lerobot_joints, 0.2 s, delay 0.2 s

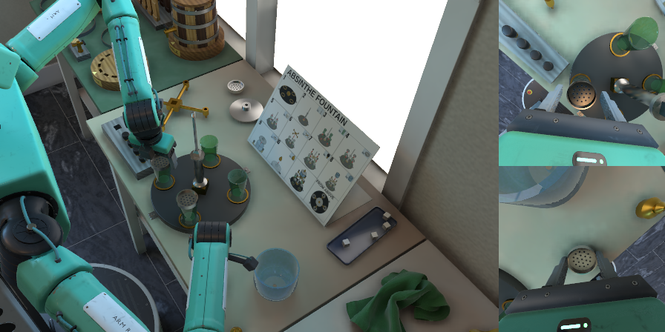R joints 74 69 -93 130 -107 80 -84, 412 -308 20, 0 0 -100, -56 -83 0, 55. L joints 113 18 -116 127 90 -72 145, 416 55 117, 15 13 -98, 65 -76 0, 74. Torso joints 588. Base. Camera 197 -875 1174, 31 57 -76, 89 -46 1
{"right_j1.pos": 73.7, "right_j2.pos": 69.4, "right_j3.pos": -93.2, "right_j4.pos": 129.8, "right_j5.pos": -106.5, "right_j6.pos": 79.9, "right_j7.pos": -83.6, "right_grip.pos": 50, "left_j1.pos": 112.8, "left_j2.pos": 18.0, "left_j3.pos": -116.0, "left_j4.pos": 126.6, "left_j5.pos": 90.3, "left_j6.pos": -72.1, "left_j7.pos": 145.5, "left_grip.pos": 67, "t1.pos": 588.2, "forward.pos": 0.0, "left.pos": 0.0, "turn_left.pos": 0.0}

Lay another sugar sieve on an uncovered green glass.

{"right_j1.pos": 78.8, "right_j2.pos": 69.0, "right_j3.pos": -92.4, "right_j4.pos": 131.1, "right_j5.pos": -102.1, "right_j6.pos": 83.1, "right_j7.pos": -87.8, "right_grip.pos": 48, "left_j1.pos": 115.7, "left_j2.pos": 24.8, "left_j3.pos": -115.1, "left_j4.pos": 125.9, "left_j5.pos": 94.3, "left_j6.pos": -72.9, "left_j7.pos": 132.6, "left_grip.pos": 67, "t1.pos": 588.7, "forward.pos": 0.0, "left.pos": 0.0, "turn_left.pos": 0.0}
